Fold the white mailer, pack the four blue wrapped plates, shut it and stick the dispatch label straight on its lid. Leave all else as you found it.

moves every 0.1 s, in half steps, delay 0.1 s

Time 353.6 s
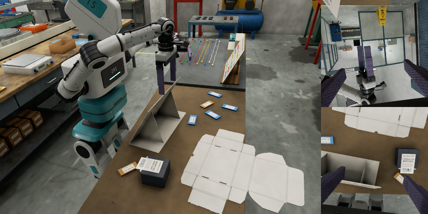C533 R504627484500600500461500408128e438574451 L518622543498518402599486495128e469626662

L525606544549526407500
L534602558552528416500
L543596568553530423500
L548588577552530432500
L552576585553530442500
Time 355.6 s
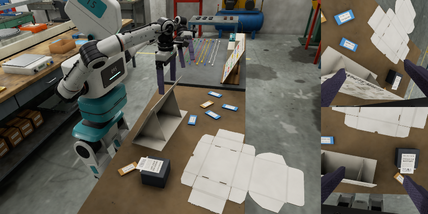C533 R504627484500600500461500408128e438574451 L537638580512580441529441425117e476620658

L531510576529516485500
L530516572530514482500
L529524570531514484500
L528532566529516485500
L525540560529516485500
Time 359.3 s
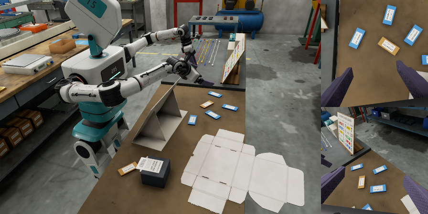C533 R554632527563541566558532425128e452614437 L552665617532595494486498401096e471624661

R524414506520498428500
R513406491517504425500
R497400479510508420500e493568492 Le500498500
R475394477502512414500
R454394484495512409500
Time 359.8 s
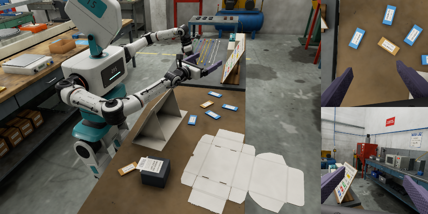C533 R557606526572481567567494426128e450632434 L552665617532595494486498401096e471624661

R436402505485508410500
R423420527477504415500e507496508
R417440542472500421500e509490511
R414460550467496425500e508480509
R414482556461494428500e509472511
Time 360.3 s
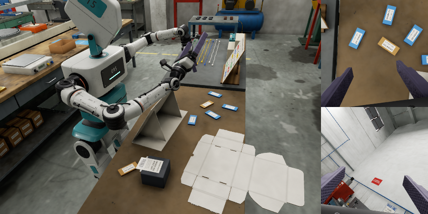C533 R537584531541444572534436431128e452630436 L552665617532595494486498401096e471624661

R415504560460490432500e512464511
R419526556457488434500e513464515
R427544547455486438500e509464513
R435560538453484443500e512464516
R446572526453482445500e511466519
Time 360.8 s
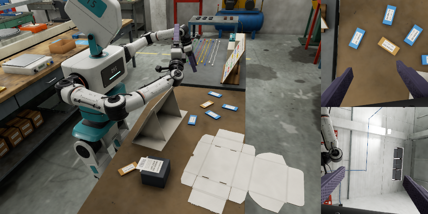C533 R515590545501465594487407465128e454621439 L552665617532595494486498401096e471624661

R457582511451480450500e508464519
R469590498450482454500e508466519
R478588484449482459500e504464517
R488586471450484464500e504466517
R496580459451484468500e502466517
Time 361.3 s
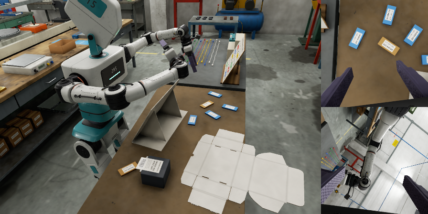C533 R505613545478515596448415502128e455612443 L552665617532595494486498401096e471624661

R504572449454484474500e505472522
R507560444456486477500e503472519
R509552440457488481500e503476519
R510540438461490486500
R509532442467492489500
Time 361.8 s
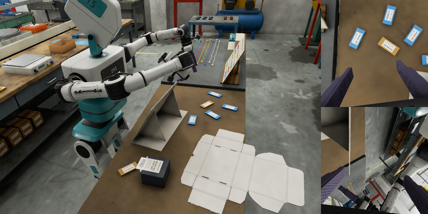C533 R507631530475558578428435526128e456604448 L552665617532595494486498401096e471624661

R507524447471494491500
R506518452475496492500
R506512461480496496500e501492510
R504508470485496497500e502498509
R501504480490498498500e501496504
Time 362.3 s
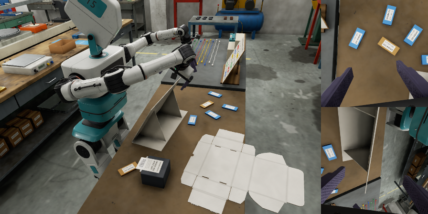C533 R509636516477576561422448536128e456601451 L552665617532595494486498401096e471624661

R499502490494500500500e500494503
Re501500502
hold
hold
R490534522500500500460
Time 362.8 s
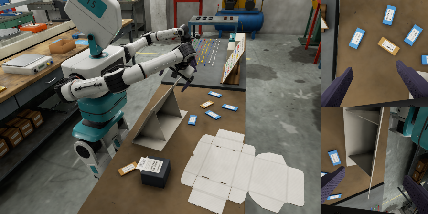C533 R509637514477578558422450537128e456600451 L552665617532595494486498401096e471624661

R481566543500500500460
R479576550500500500460
R479570550502500499460
R481568551502500499460
R482566550500500500460
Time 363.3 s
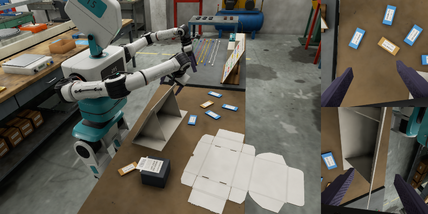C533 R504654526477578558422450537082e456608447 L552665617532595494486498401096e471624661

R481564548500500500465
R481562545500500500474
R484556540e509518511
R489548533e508512512
R492532525
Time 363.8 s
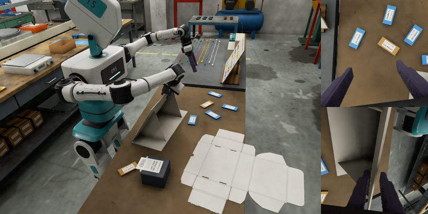C533 R499671539477579557422450537024e459614450 L552665617532595494486498401096e471624661

R495520515
R497510505
R498502501
hold
R500498500500500500476
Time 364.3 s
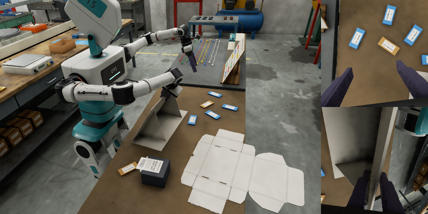C533 R498675541477579558422450537024e460615451 L552665617532595494486498401096e471624661

R500500500
hold
hold
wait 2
R500490500
R500476500
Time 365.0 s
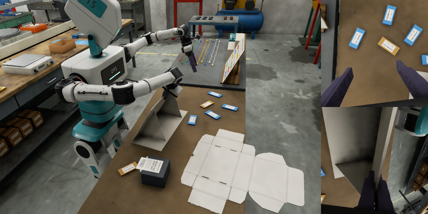C533 R498675541477579558422450537003e459615451 L552665617532595494486498401096e471624661

R500446500
R497420497
R497412484502502499500
R492418470503506500500
R487432448501516502500
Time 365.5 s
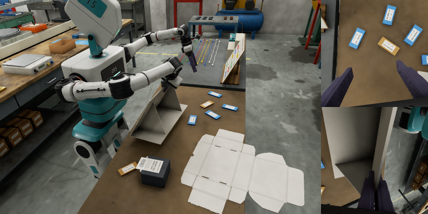C533 R498657539478579558422451538003e456606448 L552665617532595494486498401096e471624661

R482446433501522502500
R481460426500524500500e437472427
R480470422500522500500e436480431
R479480418500522503500e433490434
R479486415500524503500e428494438
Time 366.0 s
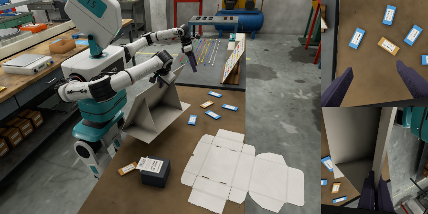C533 R493645519492579561432451554003e439599428 L552665617532595494486498401096e471624661

R479490415501526502500
R478496416500526500500
R478498416500524500500
R479498415501524502500
R481500413500526503500
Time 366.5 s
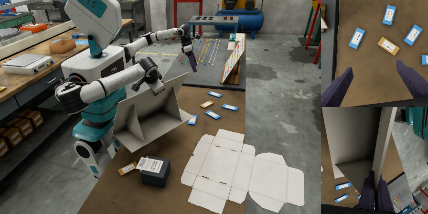C533 R488644496508578562447451569003e417601413 L552665617532595494486498401096e471624661

R478500413500526503500
R478498413501524502500e424514476
R478498413500524500500e423514482
R479498415500526500500e429522485
R479498415501526502500e433522489
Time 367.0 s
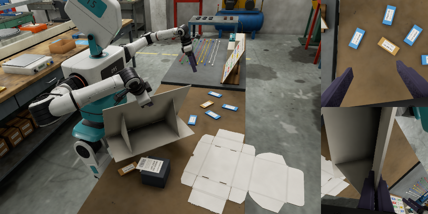C533 R482644471522578558467450580003e396607406 L552665617532595494486498401096e471624661

R478498413501526502500
R480500412500526500500
R478500413500526500500
R478498413500526500500
R478498413500524500500
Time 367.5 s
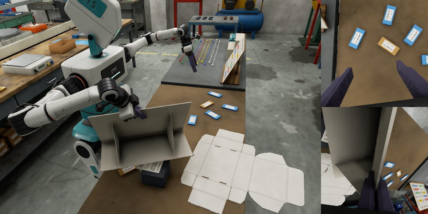C533 R476644446536578550488450586003e379614405 L552665617532595494486498401096e471624661

R480498412501526502500
R480498412501526502500
R477498412500526500500
R477500412500526500500
R477500412502526499500
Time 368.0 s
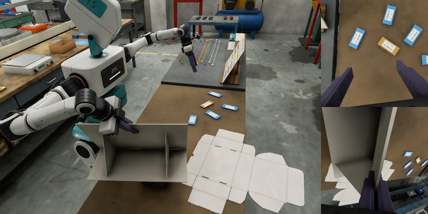C533 R471644421547579540510450586003e369619406 L552665617532595494486498401096e471624661

R480498412502526499500
R478500413500526500500
R478506413500526500500
R477516415500524500500
R479532423500516500500
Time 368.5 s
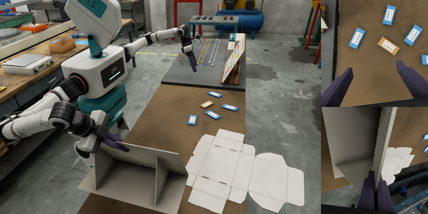C533 R465645397556578527531450581003e364623407 L552665617532595494486498401096e471624661

R482550433500510500500
R486568454500506500500
R492578472500504500500
R497584490
R499580498
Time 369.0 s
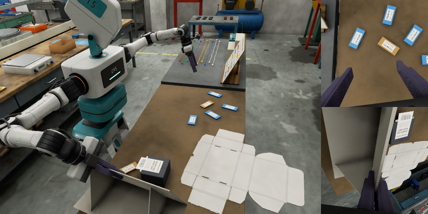C533 R461663383558578522537450578003e360626409 L552665617532595494486498401096e471624661

R498548501
hold
R498498501
hold
R500500500
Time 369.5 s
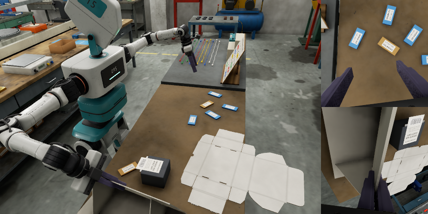C533 R461672383558579523537450578003e360626409 L552665617532595494486498401096e471624661

R500508500
R500514500
R498514501
R500510500500500500540
R500504500500500500540
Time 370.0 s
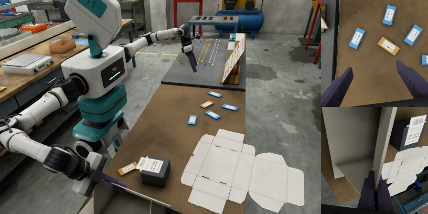C533 R461675383558578523537450578003e360626409 L552665617532595494486498401096e471624661

R500502500500500500540
R498502501500500500540
R498502501500500500537
hold
R500500500
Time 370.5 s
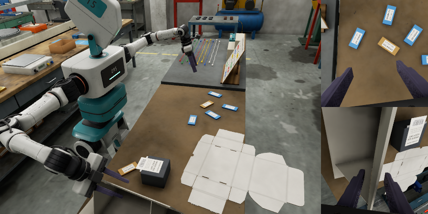C533 R461675383558579523537450578043e360626409 L552665617532595494486498401096e471624661

hold
hold
hold
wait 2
R477468491 L497504484500488503500
R453436482 L495510467497478505500
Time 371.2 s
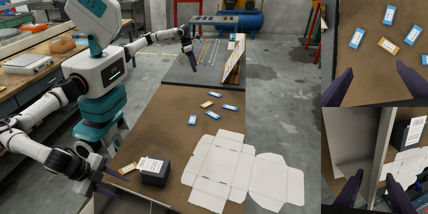C533 R461675383557579523537450578050e359627409 L552665617531595494487498401096e472623661

R442422476 L493510461497476505500
R445420479500500500460 L494510463497476505500
R473420487500500500460 L494510463497478505500
R507424496500498500460 L493512464497478505500
R553442510 L494512463497476505500
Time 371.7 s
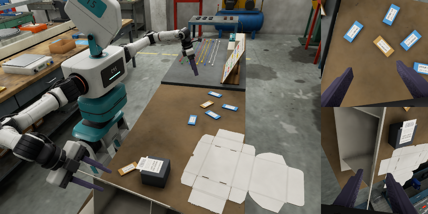C533 R449653378558578522537450578040e359625409 L551668606527596498510495401096e479622656

R581466517498498501471 L494510463497476505500
R571486518495490504500 L494510463497476505500
R547496512491480505500 L493510461497476505500
R533502508487472503500 L491510462497478505500
R529504509485468505500 L493510464498478504500
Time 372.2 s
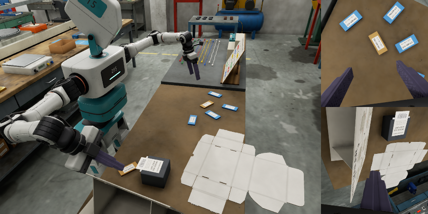C533 R465646382553581525529455584000e374619405 L549671596522598501534494406096e487620650

R526506509485466505500e546476495 L494510463498476504500
R528508508484466506500 L494510463497476505500
R528508508484468506500 L491510462497478505500
R528510508485468507500 L493510461495478504500
R526510506485468507500 L494510463495476504500
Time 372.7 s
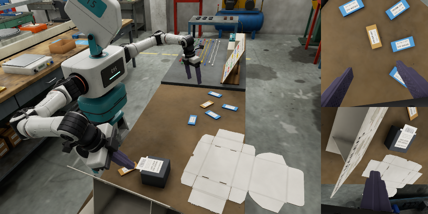C533 R473648384540587528502469595000e389614404 L547674585517598504554494416096e494619643

R526510506484468506500 L494510463497476505500e522490470
R526510506484468506500 L493510461497476505500
R528510505487468506500 L493510461495476504500
R528508505485466507500 L491512462497478505500
R529508506484466506500 L494510463497478505500
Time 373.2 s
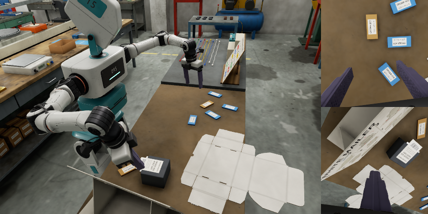C533 R481651386525593526472481594000e404610407 L545677575511599504573494432096e500617635

R528510505484468506500 L494510463497476505500
R528510505485468507500 L493510461497476505500
R528508505485468507500 L493510461495478504500
R528508505484468506500 L493510461495478504500
R527508503485466505500 L493510461497476505500
